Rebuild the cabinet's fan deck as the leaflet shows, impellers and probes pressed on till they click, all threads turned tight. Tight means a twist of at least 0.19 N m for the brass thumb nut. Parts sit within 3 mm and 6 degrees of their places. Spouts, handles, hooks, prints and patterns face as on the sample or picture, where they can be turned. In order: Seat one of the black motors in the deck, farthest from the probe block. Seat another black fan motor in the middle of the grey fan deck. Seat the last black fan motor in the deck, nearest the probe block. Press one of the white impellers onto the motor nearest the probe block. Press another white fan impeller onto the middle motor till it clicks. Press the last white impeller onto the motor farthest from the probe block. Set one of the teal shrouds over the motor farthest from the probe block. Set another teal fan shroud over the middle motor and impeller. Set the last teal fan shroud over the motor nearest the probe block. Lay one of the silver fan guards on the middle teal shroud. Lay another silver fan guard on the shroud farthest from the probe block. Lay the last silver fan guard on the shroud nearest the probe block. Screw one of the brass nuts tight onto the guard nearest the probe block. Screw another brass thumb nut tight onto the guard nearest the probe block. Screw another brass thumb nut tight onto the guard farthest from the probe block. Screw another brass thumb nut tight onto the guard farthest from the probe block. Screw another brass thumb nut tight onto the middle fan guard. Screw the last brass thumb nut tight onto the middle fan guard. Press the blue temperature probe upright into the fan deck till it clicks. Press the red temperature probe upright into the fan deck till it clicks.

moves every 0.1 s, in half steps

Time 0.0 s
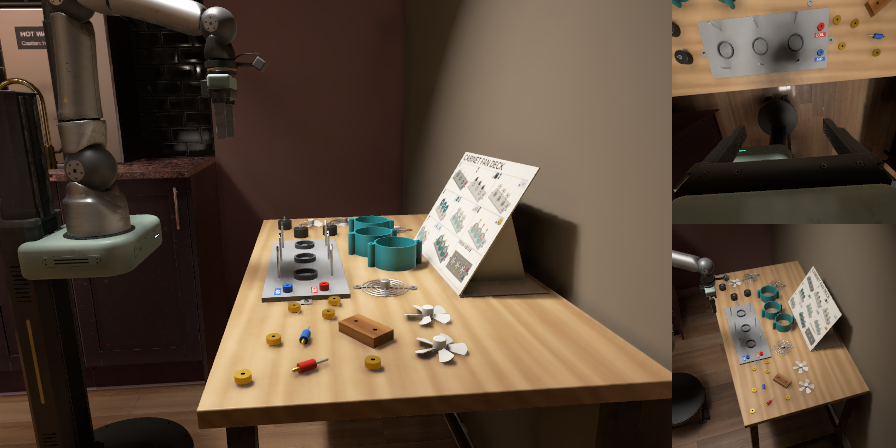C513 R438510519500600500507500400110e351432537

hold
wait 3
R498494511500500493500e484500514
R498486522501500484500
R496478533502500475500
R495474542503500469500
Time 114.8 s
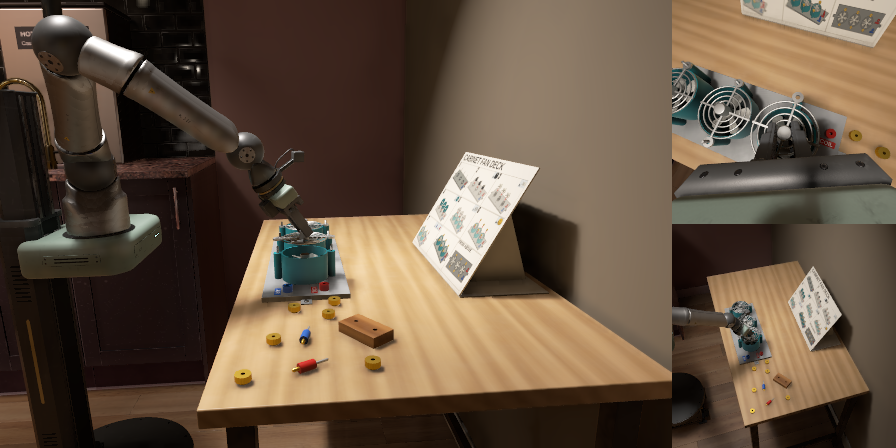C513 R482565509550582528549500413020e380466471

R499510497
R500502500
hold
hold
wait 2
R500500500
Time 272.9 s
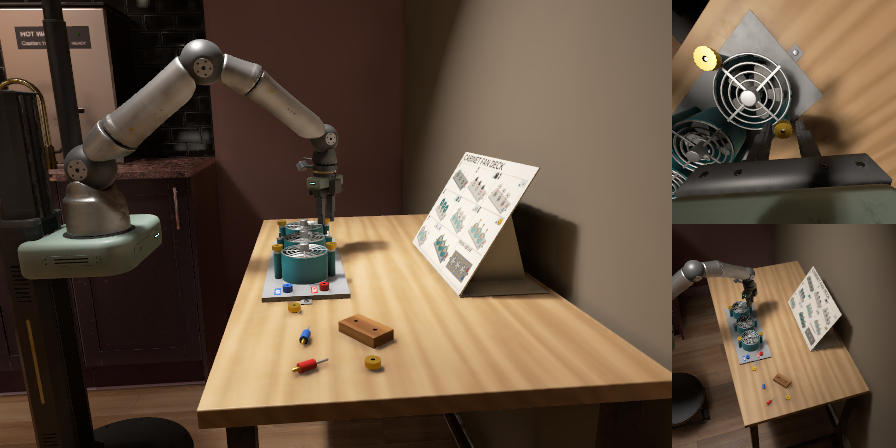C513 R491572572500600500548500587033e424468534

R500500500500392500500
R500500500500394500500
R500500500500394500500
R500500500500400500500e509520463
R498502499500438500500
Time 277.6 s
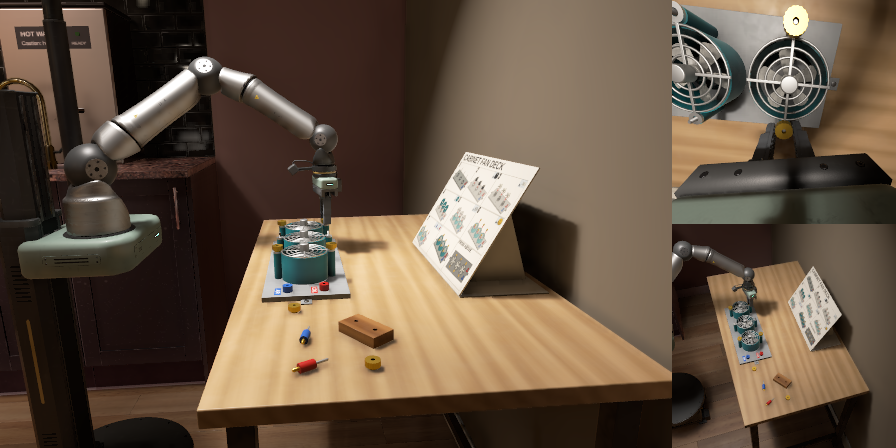C513 R491573572500600500475500597023e412471583

R501500498500562500500e496518526
R500502500
hold
R500500500499492502500
R498500499499454502500
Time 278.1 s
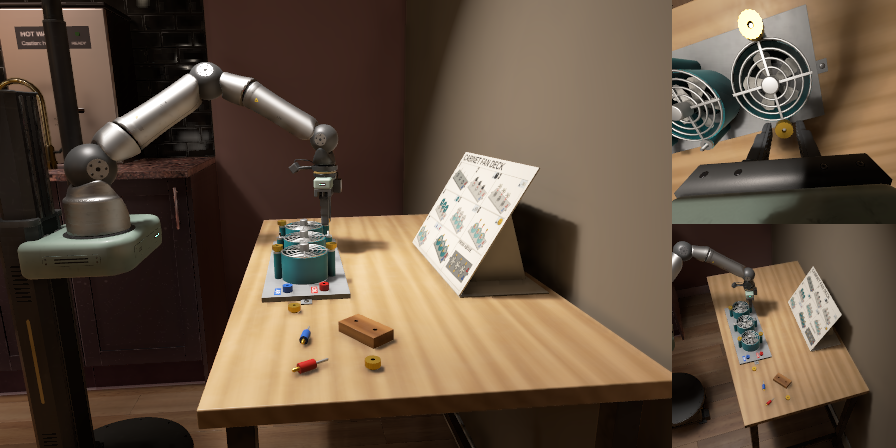C513 R491573572500600500510500599033e412474586

R500502500500414500500
R499500497501396498500
R500500500500392500500
R499498502500392500500
R500500500500392500500
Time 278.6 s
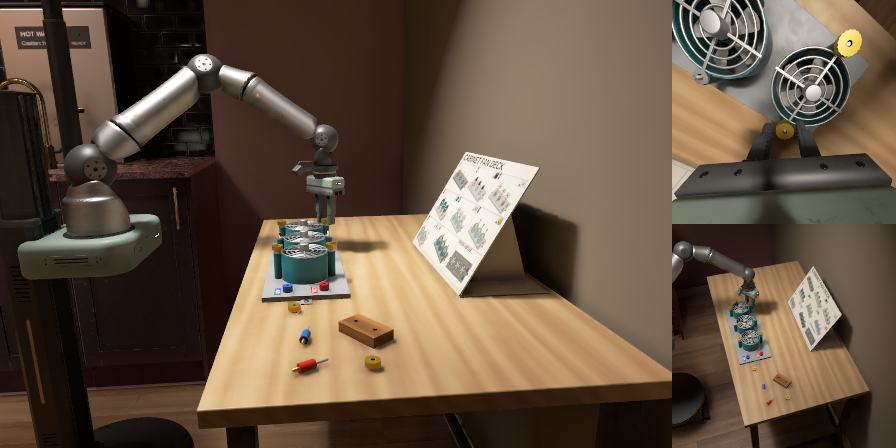C513 R491573572500600500426500567033e413469578

R500500500500392500500
R502500501500394500500
R500498500500394500500
R500500500500392500500
R500500500500392500500
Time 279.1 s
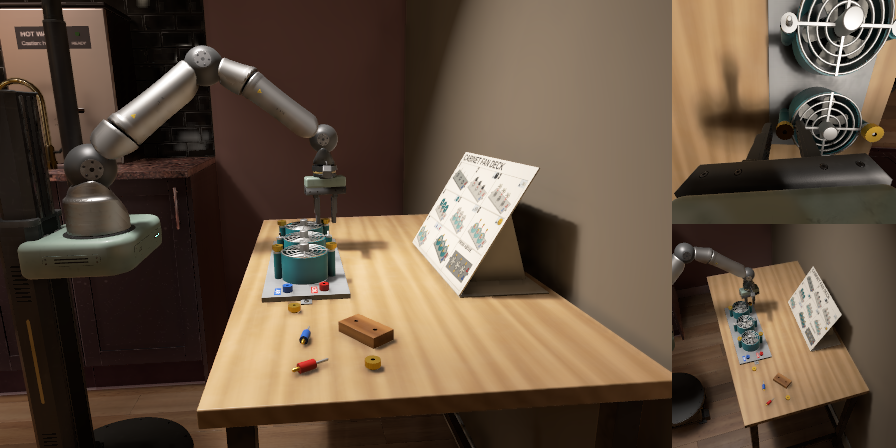C513 R491573572500600500404500471033e415465569

R500500500500394500500
R500500500502394501500
R500500500502392501500
R500498500500392500500
R500498500500394500500
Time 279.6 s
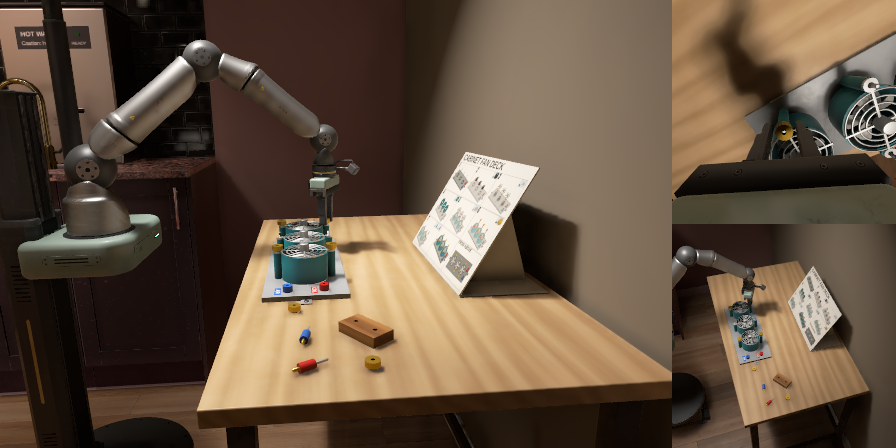C513 R491572572500600500476501403033e417464559

R500500500500394500500
R500500500500392500500
R500500500500392500500
R498500499500394500500
R498502499500394500500
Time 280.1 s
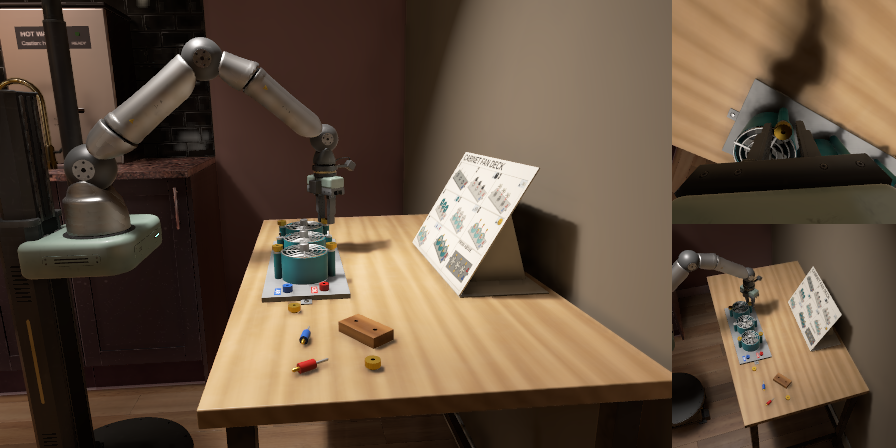C513 R491572572500600500570500429033e419464549

R500500500500392500500
R502500501500392500500
R500500500500392500500
R500500500500392500500
R500500500500394500500
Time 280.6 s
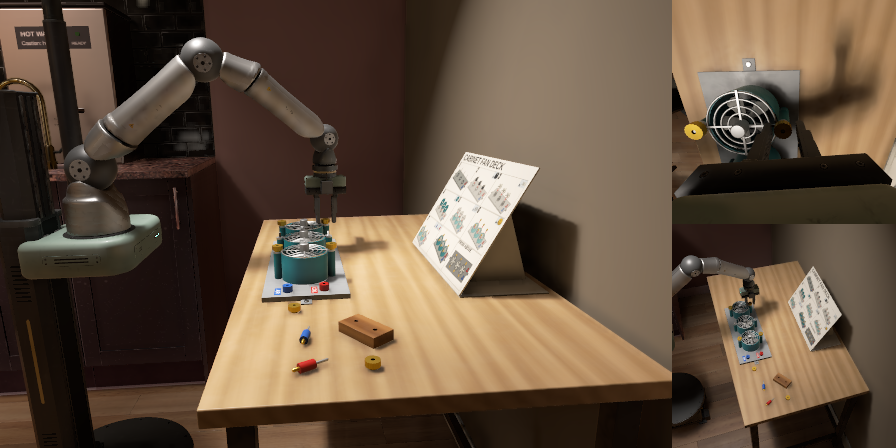C513 R491572572500600500597500524033e422465540

R500500500500394500500
R500500500500392500500
R500500500500392500500
R500500500500394500500
R500500500500394500500
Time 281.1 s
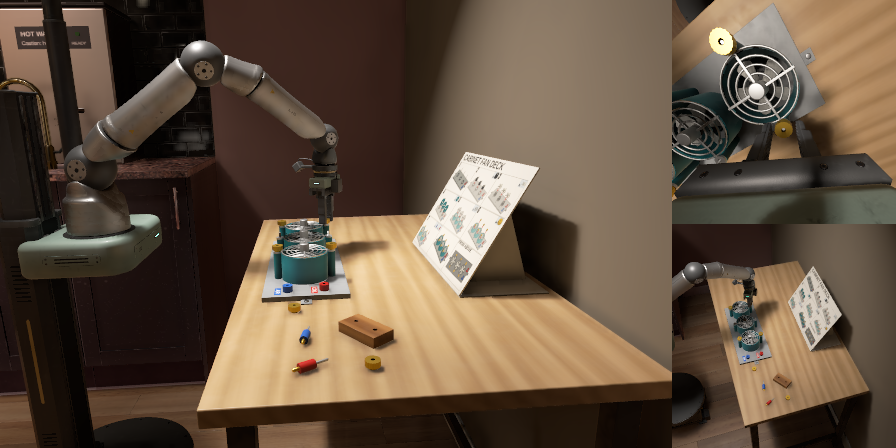C513 R491572572500600500530500596033e424469531

R498502499500392500500
R500500500502392501500
R500500500502400501500
R500500500500440500500
R500500500500480500500
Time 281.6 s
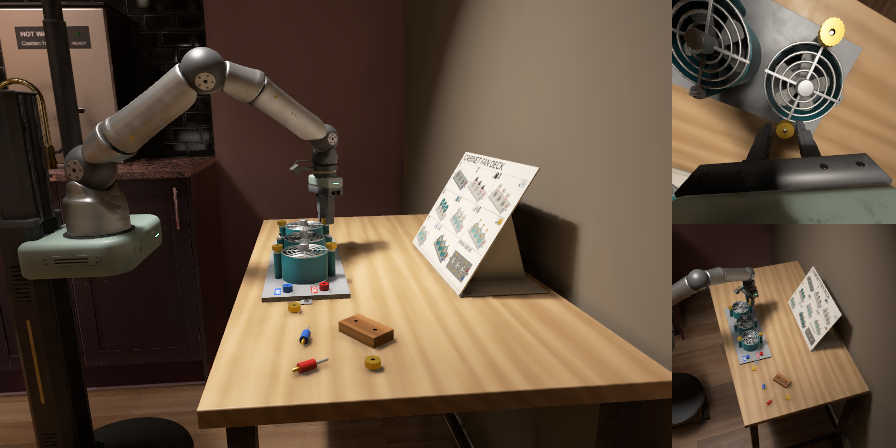C513 R491572572500600500447500585033e426473524

R500500500
R500500500500500500467
hold
hold
hold
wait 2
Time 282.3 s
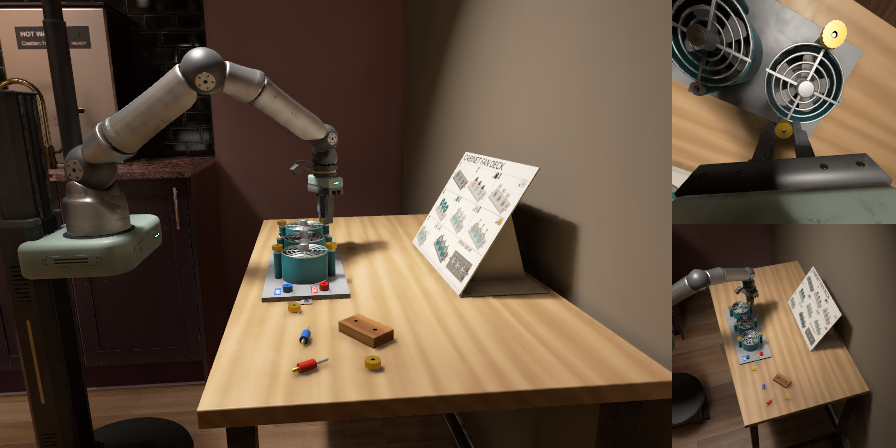C513 R491572572500600500444500583023e426473524

R501500498500546500500
R501500498500590500500
R501500498500606500500
R501500498500608500500
R500500500500608500500
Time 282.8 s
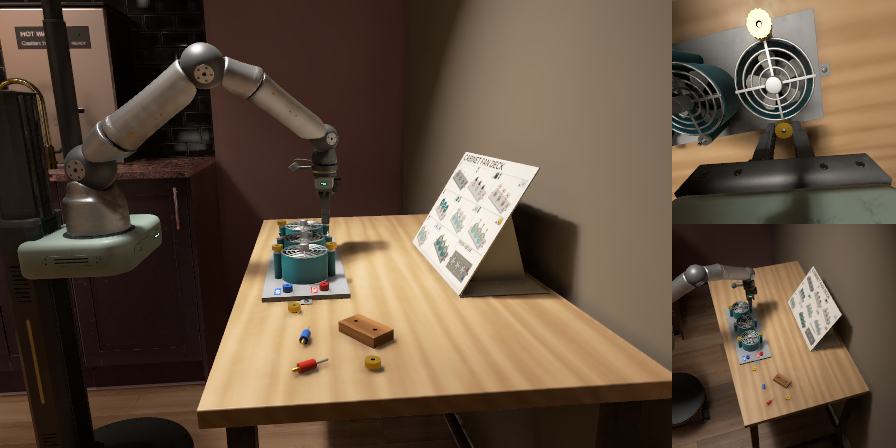C513 R491572572500600500515500599023e425469530

R500500500500606500500
R500500500500606500500
R500500500498606499500
R502500501500606500500
R502500501500606500500
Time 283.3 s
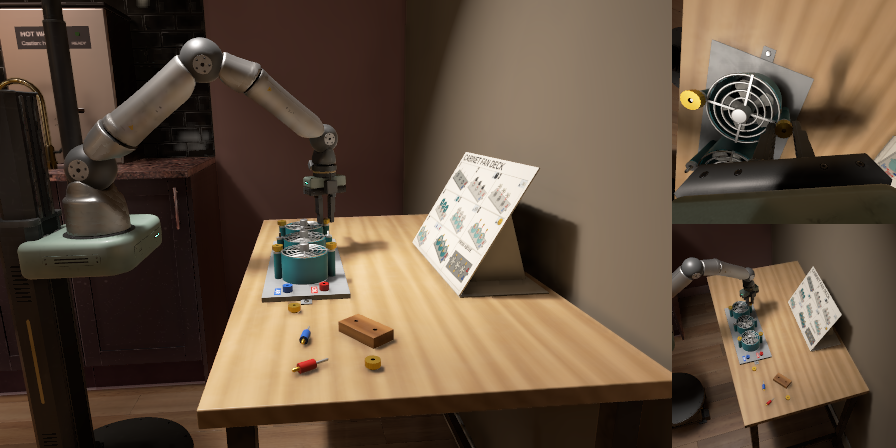C513 R491572572500600501592500539023e422466539

R502500501500606500500
R502500501500606500500
R502500501499606502500
R502500501499606502500
R503500502500606500500
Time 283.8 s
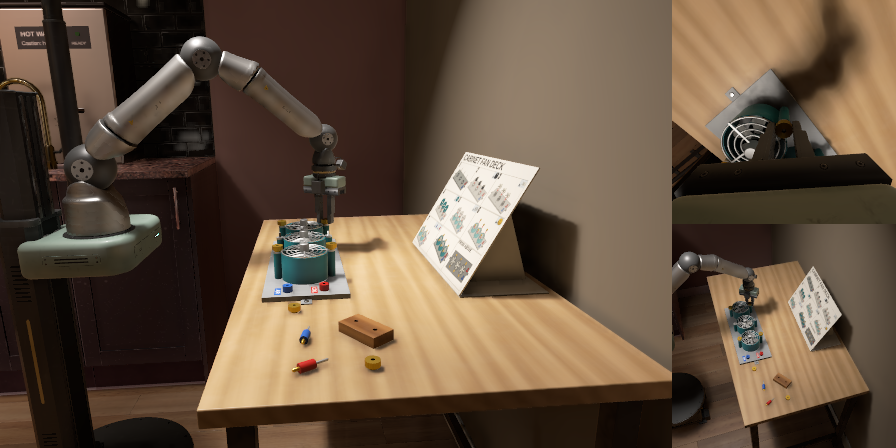C513 R491572572500600500582500443023e420464548

R504500500500606500500
R504500500500606500500
R504500500500606500500
R504500500501606498500
R504502500498606499500
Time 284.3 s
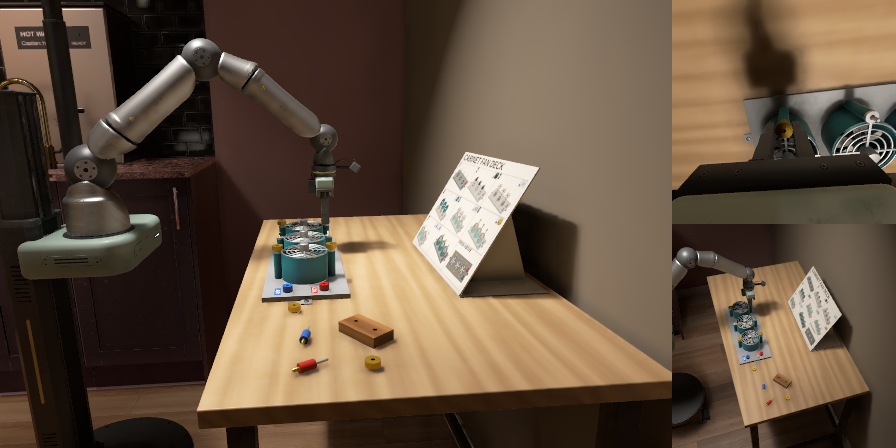C513 R491572572500600501495501400023e417463557

R504502500498606499500
R506502499498606499500
R504502498498604499500
R504502498498604499500
R504502498498606499500
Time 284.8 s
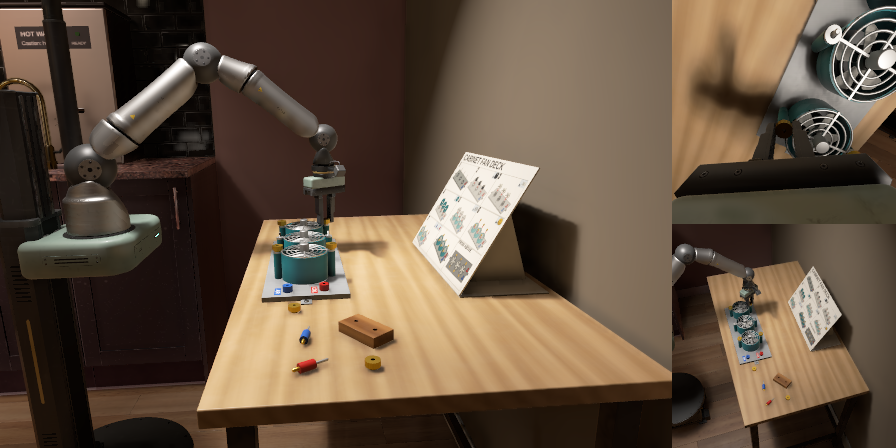C513 R491572572500600501413500451023e415464566

R504502498498606499500
R504502498498606499500
R502502497500606500500
R502502497500606500500
R502502497499608502500
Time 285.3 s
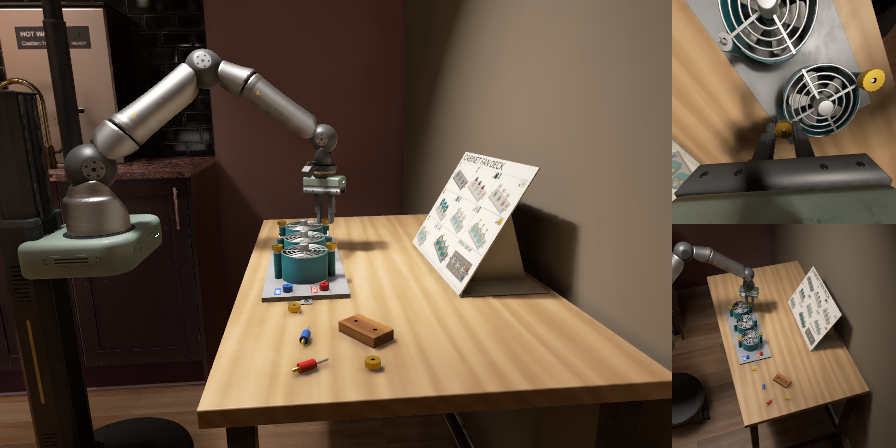C513 R491572572500600501413500549023e413467575

R501502498499606502500
R501502498499602502500
R501502498500590500500
R501502498498574499500
R501500498500566500500
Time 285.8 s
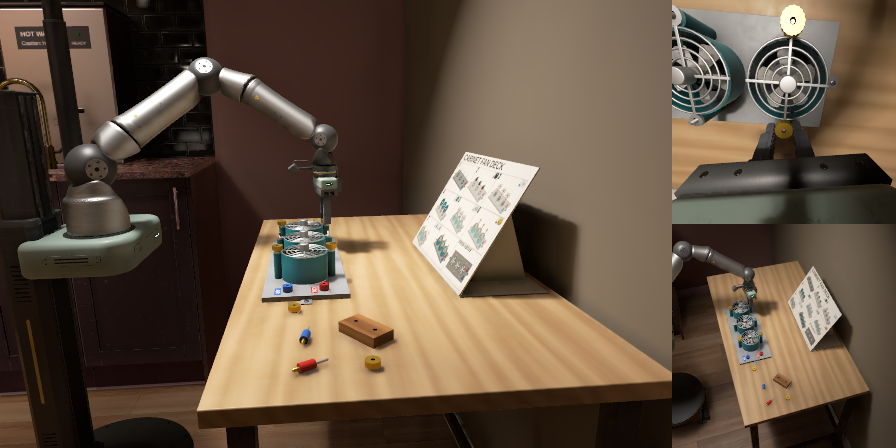C513 R491573572500600500483500599023e412471583

R501500498500560500500
R501500498500538500500e497514519
hold
hold
R500500500500498500510
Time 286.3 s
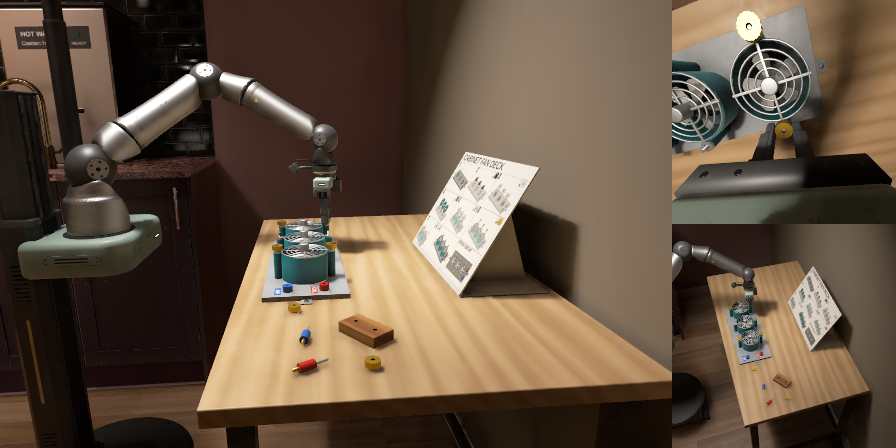C513 R491573572500600500513500599023e411474586

hold
hold
hold
R500502500500492500500
R500502500500456500500
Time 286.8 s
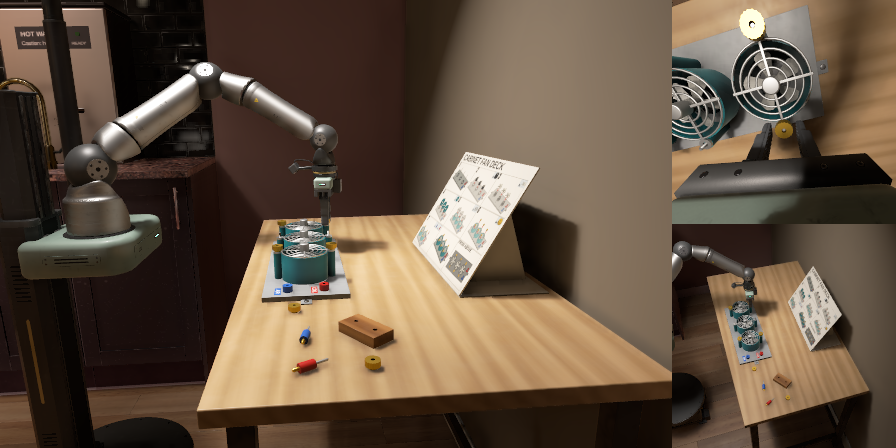C513 R491573572500600500505500600033e411474586

R500500500500416500500
R501500498498400499500
R500500500498396499500
R500500500500394500500
R498500499500396500500
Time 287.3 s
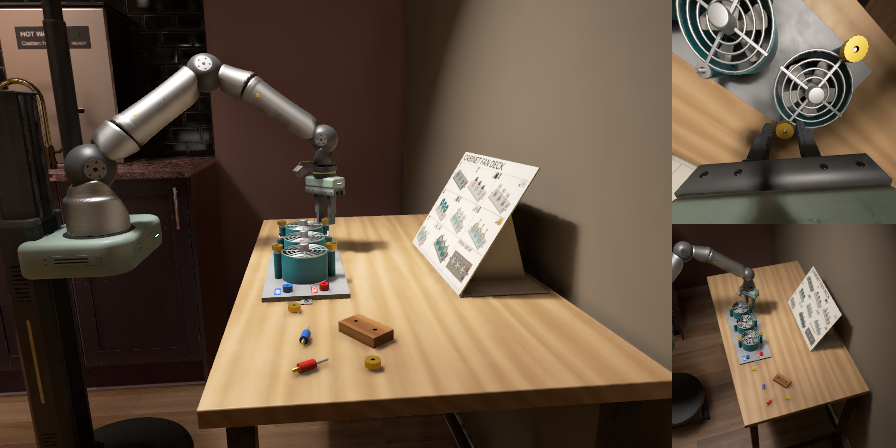C513 R491573572501600500421500561033e413469578

R500500500500396500500
R500500500499396502500
R503498499500396500500
R500500500500396500500
R497500501500396500500
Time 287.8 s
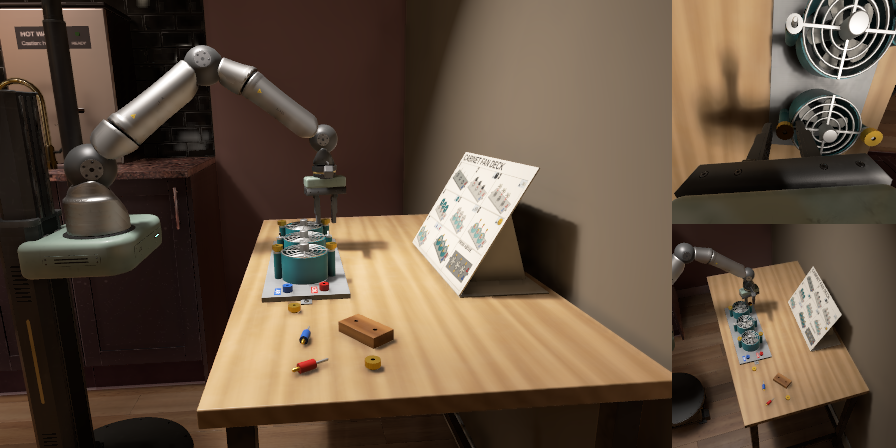C513 R491573572501600500406500467033e415465569

R499500502500404500500
R500500500500440500500
hold
R500500500500498500500
R500500500500500500467
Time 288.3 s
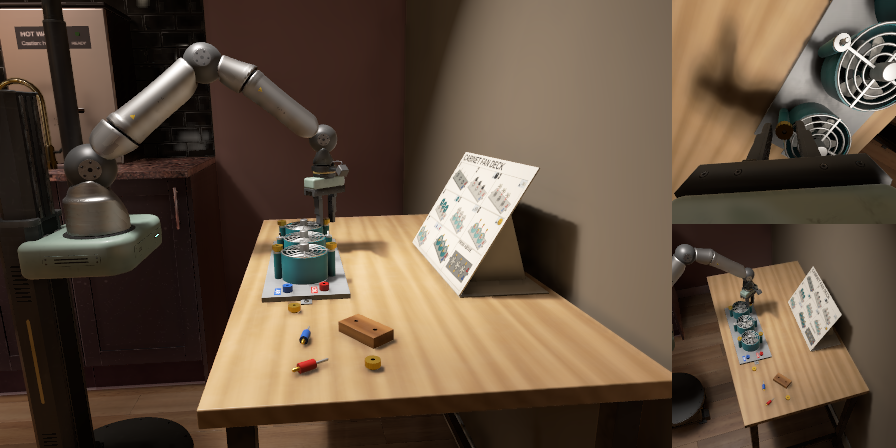C513 R491573572501600500424501435028e416464565

hold
hold
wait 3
R502500501500534500500
R502500501502566501500
R502500501500578500500
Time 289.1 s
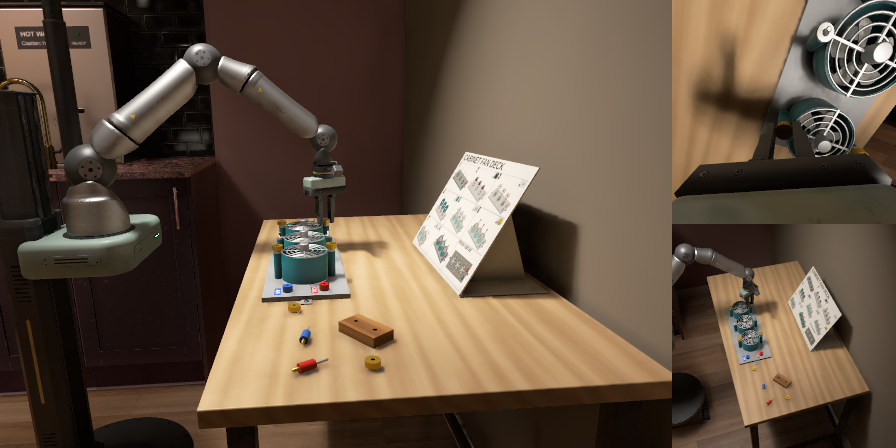C513 R491573572500600500410500456023e415465567

R502500501500580500500
R502500501500578500500
R502500501500578500500
R502500501500580500500
R503500499500578500500
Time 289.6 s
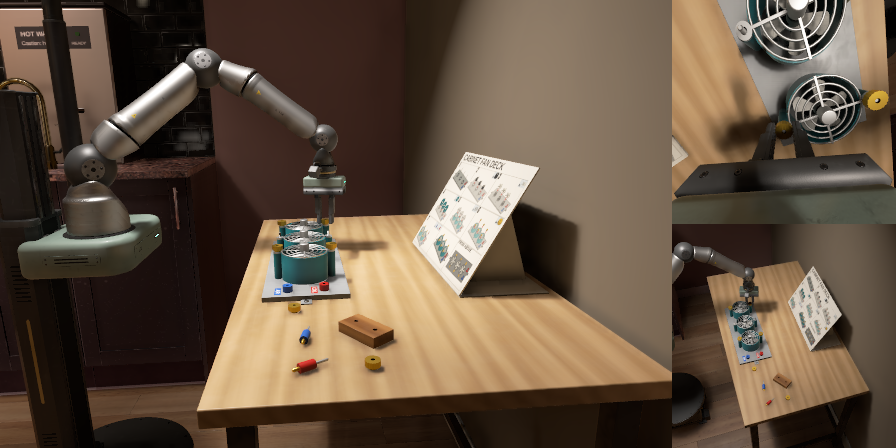C513 R491573572500600500402500520023e414467574

R500500500500480500500
hold
hold
hold
hold
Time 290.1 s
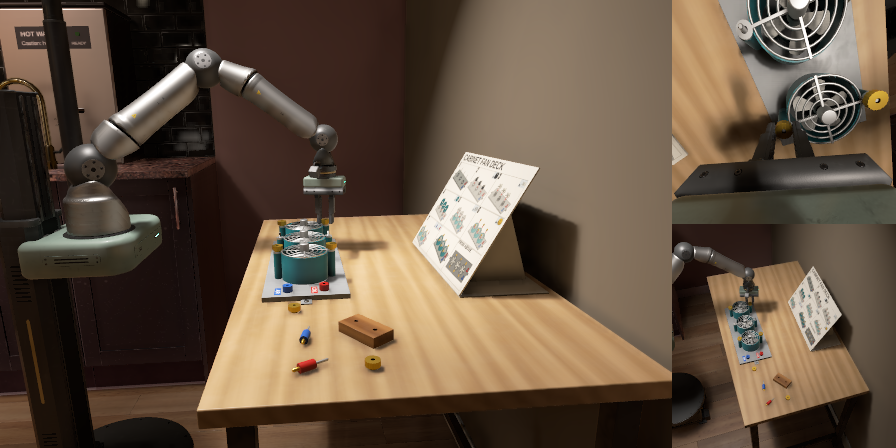C513 R491573572500600500402500519023e414467573

R501500498500518500500
R501500498500534500500
R500500500500528500500
R500500500500514500500
hold
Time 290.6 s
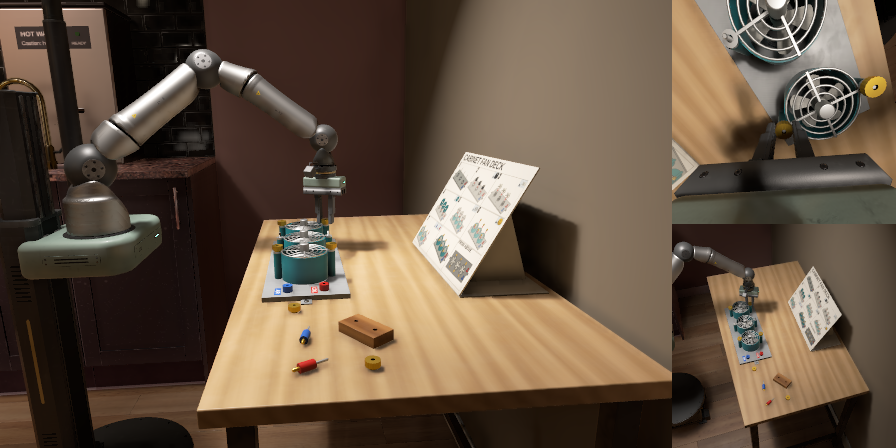C513 R491573572500600500406500534023e414467574

hold
R500500500500504500510
hold
hold
hold
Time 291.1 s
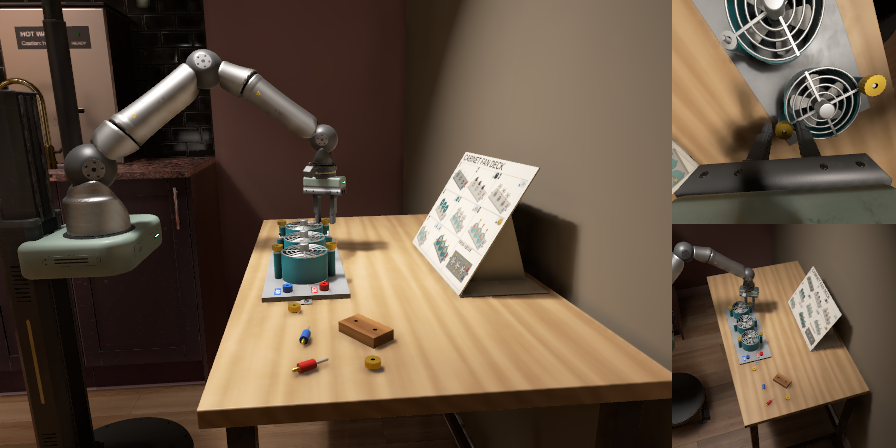C513 R491573572500600500407500536033e414467574

hold
hold
R500478496500496500500
R498456485500488500500
R494450454500464500500
R490458425500440500500
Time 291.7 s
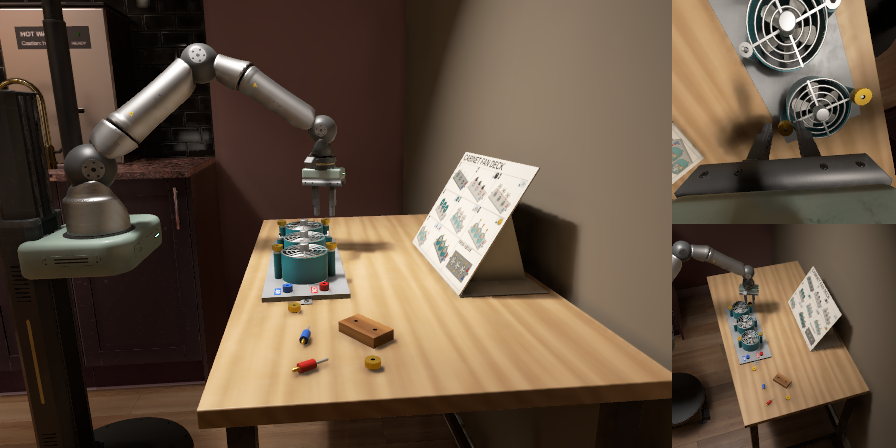C513 R490565567500600500403500523033e411463570

R487478404500424500500
R487496397500418500500
R488504395500416500500
R486506394500414500503
R486504394500414500500
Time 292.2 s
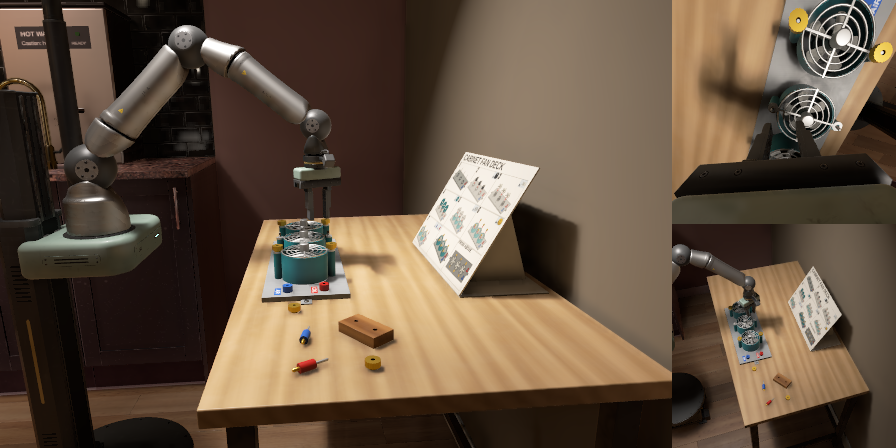C513 R487563539500600500414501448036e411456551

R486506394499416502500
R488504395500416500500
R487504397500414500500
R485506396500414500500
R485506396500414500500
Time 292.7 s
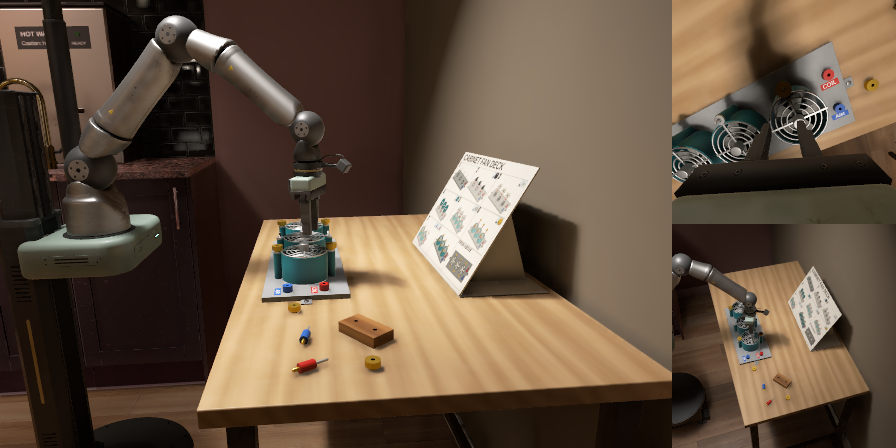C513 R483565510500600500479500402036e411455531

R486506394500416500500
R488504395498416499500
R488506395498414499500
R487508397500414500500
R486516399500418500500
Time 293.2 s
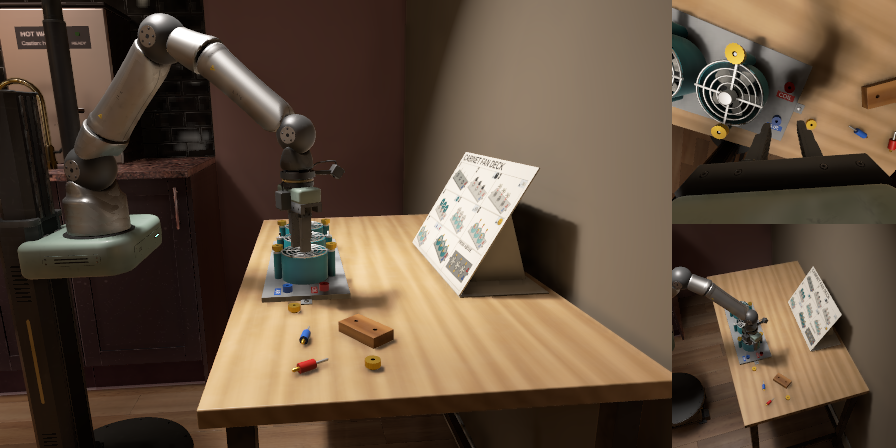C513 R480566484500600500550500413036e409458510

R487530404500424500500
R491556428500442500500
R496578457500464500500
R499570483498482499500
R499548494
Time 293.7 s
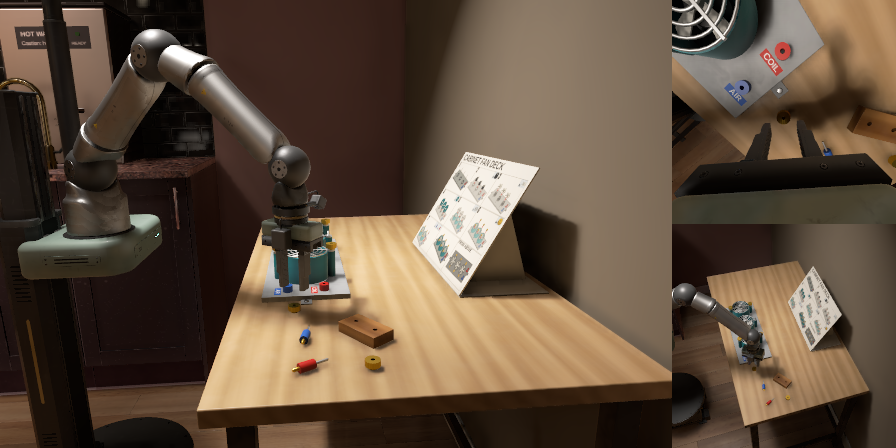C513 R478580465500600501587501451036e412469496

R499522502
R499508502
hold
R500500500
hold
hold
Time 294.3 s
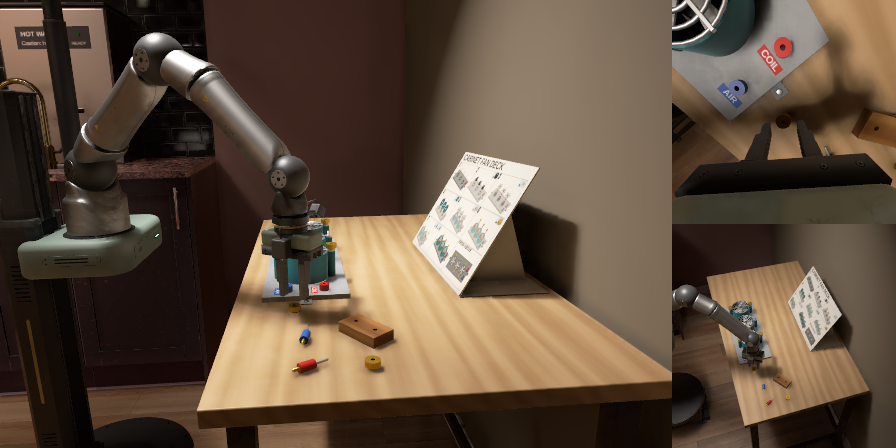C513 R477584465500600500588500452036e413470495

R500514500500502500500
R499528502
R499532502
R499526502500502500500
R500516500
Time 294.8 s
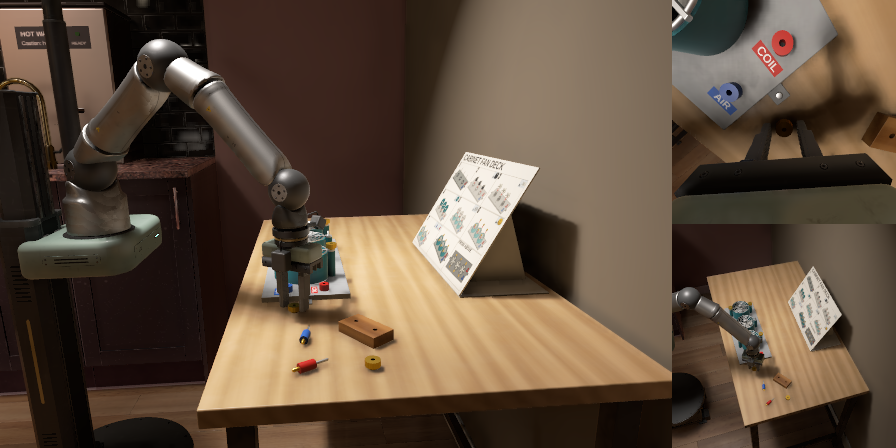C513 R477591465500600500587500450036e415473495

R500508500
hold
hold
R500500500500500500464
hold
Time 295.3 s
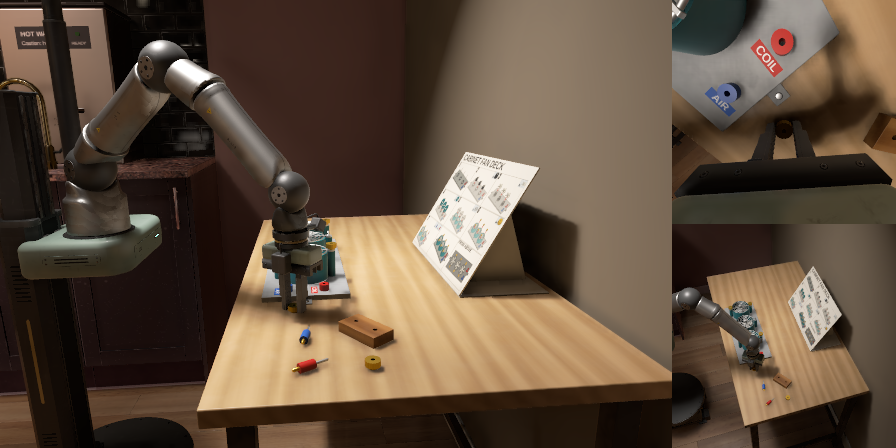C513 R477592465500600500587500450023e415474494

hold
hold
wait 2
R500474500
R500444500
R499416502500498500500
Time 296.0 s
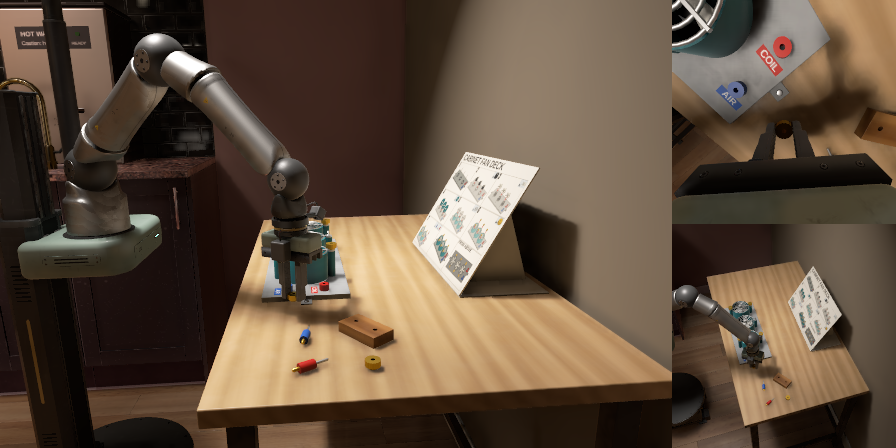C513 R477583465500600500587500450023e413470495

R499402509502490501500
R494410536502464501500
R488432568500434500500
R482462593500412500500
R479486605500402500500
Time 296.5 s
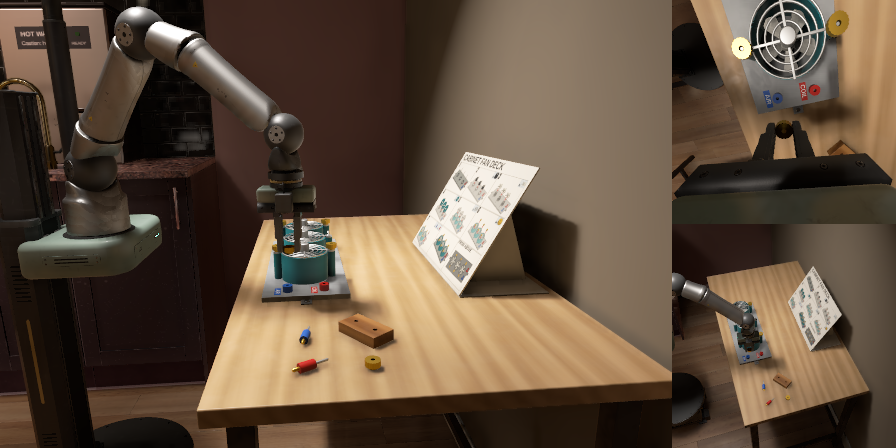C513 R474565482500600500600500504023e403457502

R480498608500398500500
R480500608500396500500
R480500608500396500500
R480500608500396500500
R480500608502396501500e493488522
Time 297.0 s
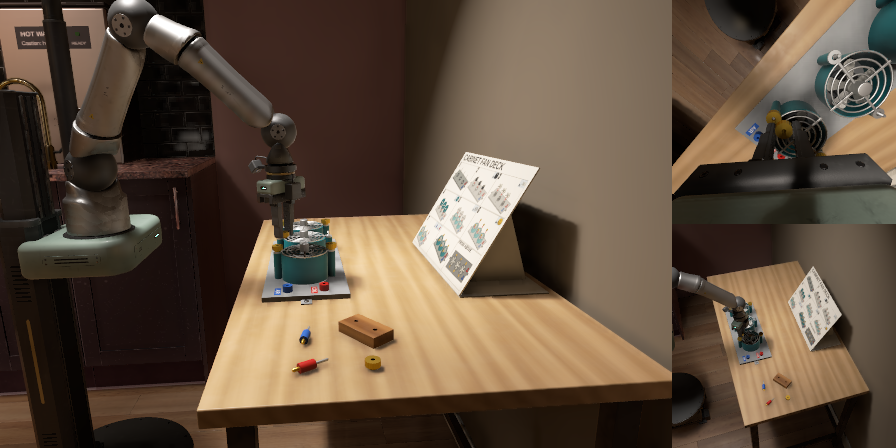C513 R468565512500600500551500586023e397450507

R478500607502396501500e497490519
R480504608500396500500e502498508
R479506600500404500500e509512482
R485510576502428501500e513522468
R491514544502456501500e515524469
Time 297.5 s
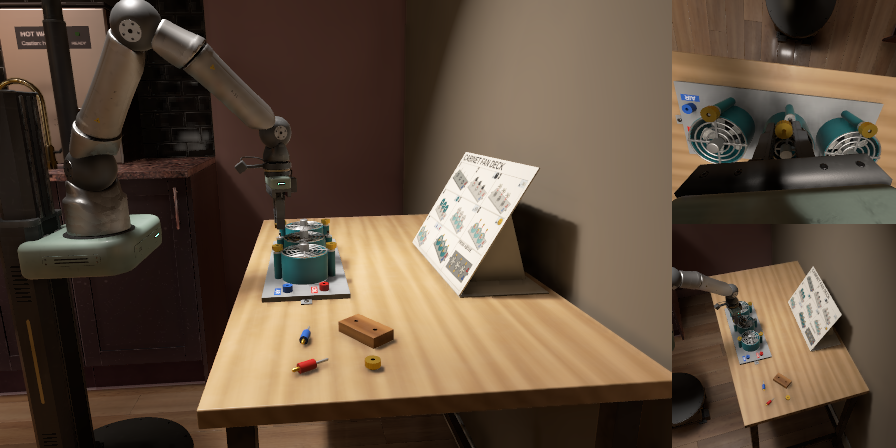C513 R463567537500600500470500595023e399451507

R496512521500480500500e512518477
R498506506500494500500e508512484
R500502500
R501502498
hold
hold
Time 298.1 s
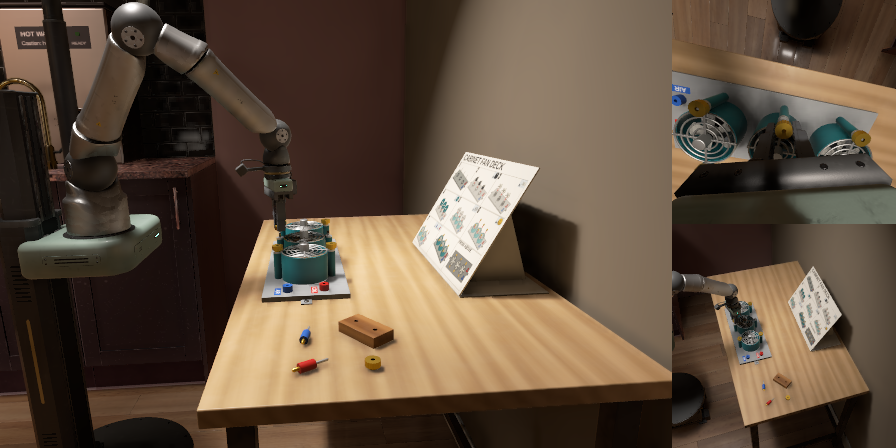C513 R463568538500600500465500594023e400454503

hold
hold
R500504500e501506491
R500506500e504510486
R501510498
R500510500
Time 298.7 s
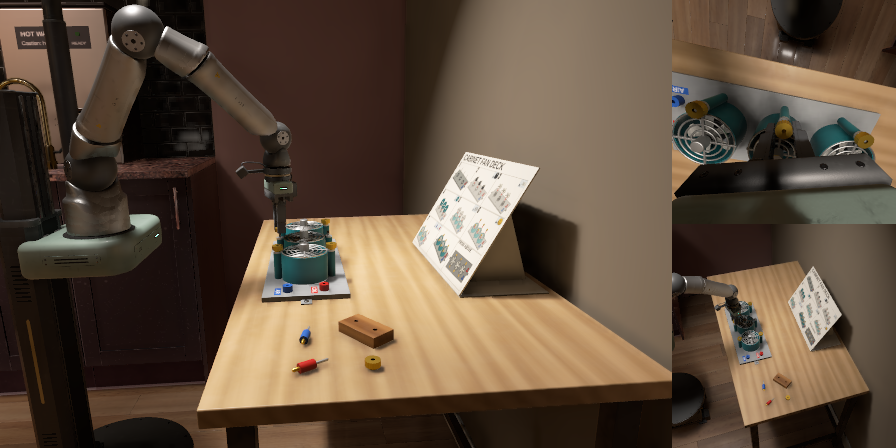C513 R463570538500600500465500594023e401456501

R500512500
R500512500501500498500e506510490
R500508500
R500500500500500500500
hold
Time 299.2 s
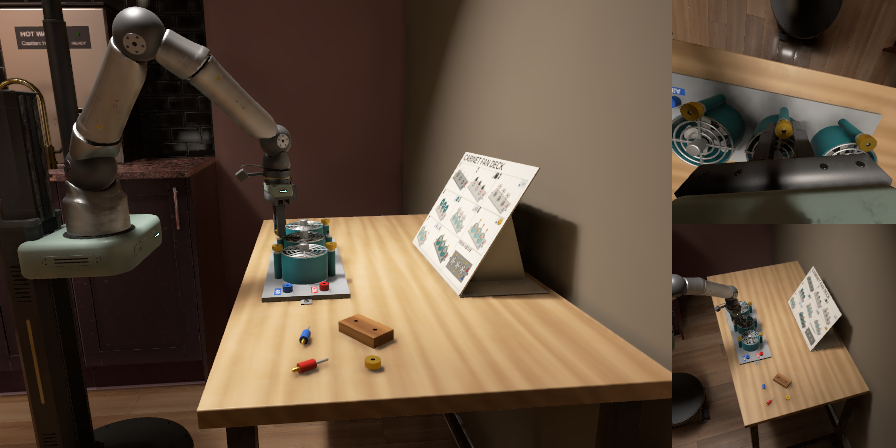C513 R463571538500600500465500594023e402457500

hold
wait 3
R501500498500546500500
R501500498500592500500
R501500498500606500500
R501500498500606500500
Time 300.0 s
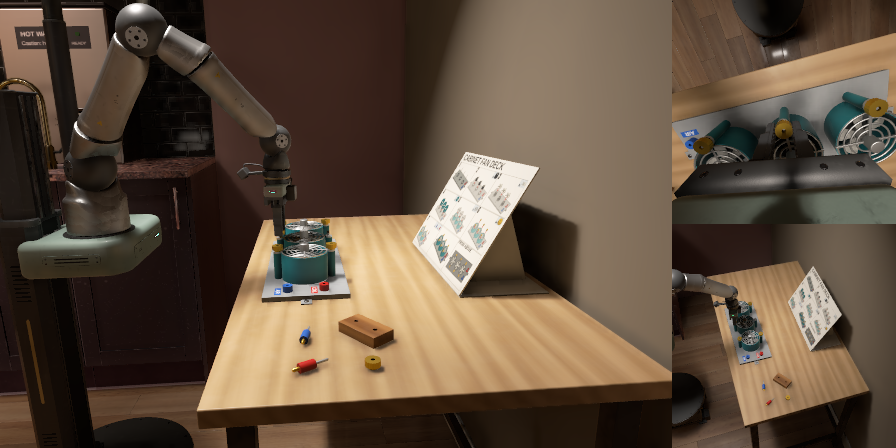C513 R463571538500600500518500598023e402454506

R501500498500608500500
R501500498500608500500
R501500498500608500500
R501500498500608500500
R501500498500608500500
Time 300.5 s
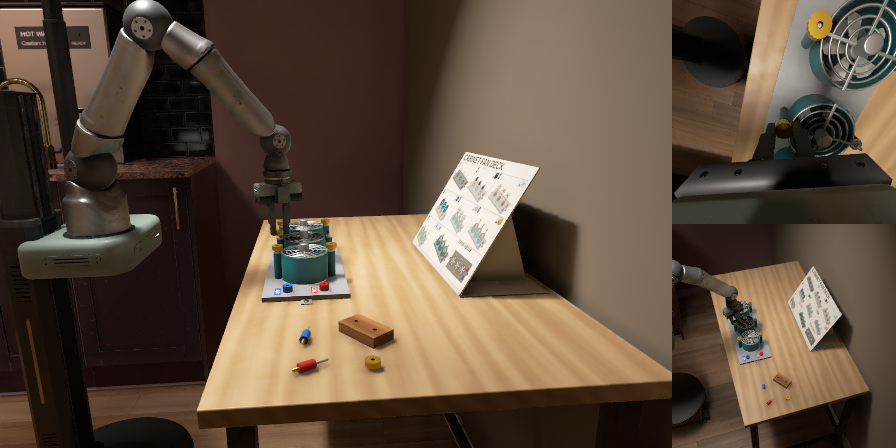C513 R463571538500600500594500535023e401450517

R501500498500608500500
R501500498500608500500
R501500498500606500500
R501500498500606500500
R503500499500608500500
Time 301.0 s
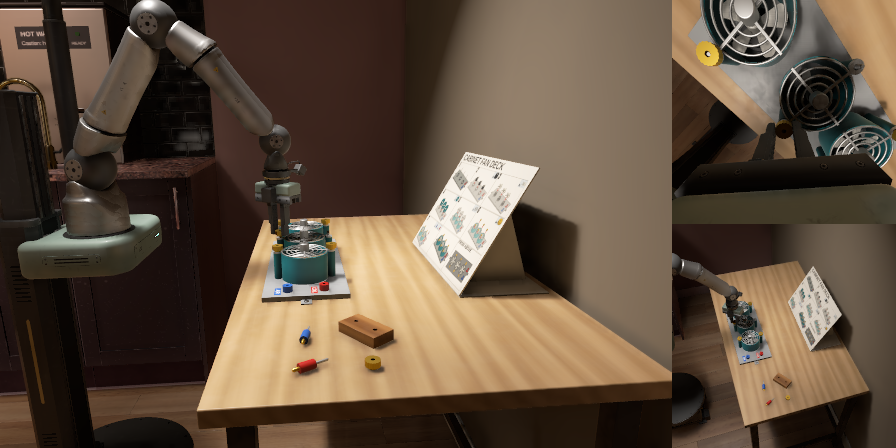C513 R463572538500600500578500438023e401447527

R503500499500608500500
R503500499500606500500
R501500498500608500500
R501500498500608500500
R501500498500608500500
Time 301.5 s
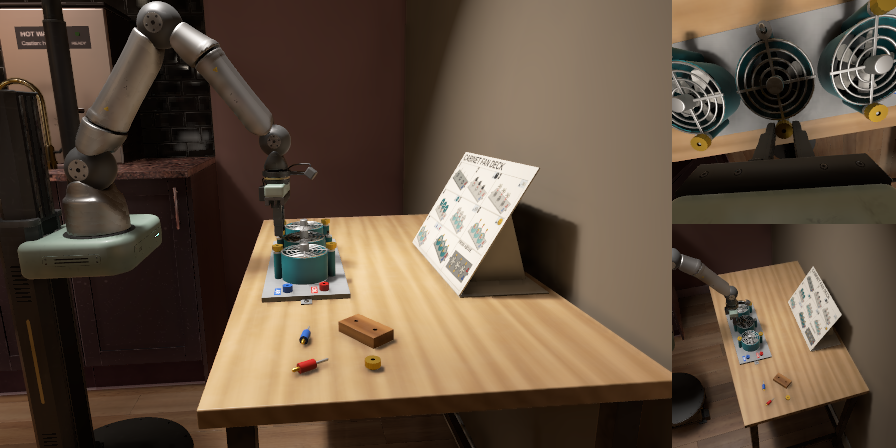C513 R463572538500600500487500401023e401447536

R501500498500608500500
R501500498500608500500
R501500498500608500500
R501500498500608500500
R501500498500606500500
